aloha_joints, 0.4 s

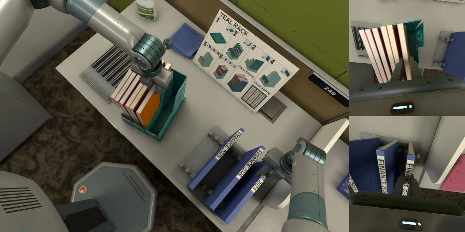R joints 85 27 -124 53 -66 74 13, 684 -336 206, -26 -3 -96, 12 -99 0, 18. L joints 88 36 -101 108 -95 80 -86, 565 161 327, -1 2 -100, 35 -93 -2, 22. Torso joints 909. Camera 413 -141 1139, 17 21 -96, 77 -63 0
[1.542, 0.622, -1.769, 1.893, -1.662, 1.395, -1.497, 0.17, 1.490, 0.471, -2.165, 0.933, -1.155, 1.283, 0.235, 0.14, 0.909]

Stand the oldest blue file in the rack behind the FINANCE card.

[1.616, 0.590, -1.704, 1.842, -1.529, 1.469, -1.497, 0.17, 1.666, 0.614, -2.179, 1.262, -1.240, 1.204, 0.405, 0.00, 0.909]
